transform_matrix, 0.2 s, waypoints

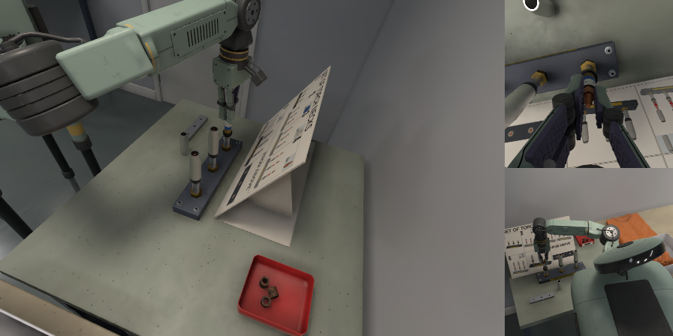R 612 291 150, 0 0 -100, 3 100 0, 10. Base. Camera 899 -192 526, -26 65 -71, 86 49 14
matrix: -1.000 0.031 0.000 0.612 0.031 1.000 0.001 0.291 0.000 0.001 -1.000 0.150; gripper: 0.010
base: 0.000 0.000 0.000

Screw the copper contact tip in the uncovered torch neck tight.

matrix: -0.864 0.504 0.000 0.612 0.504 0.864 0.000 0.291 0.000 0.001 -1.000 0.150; gripper: 0.000
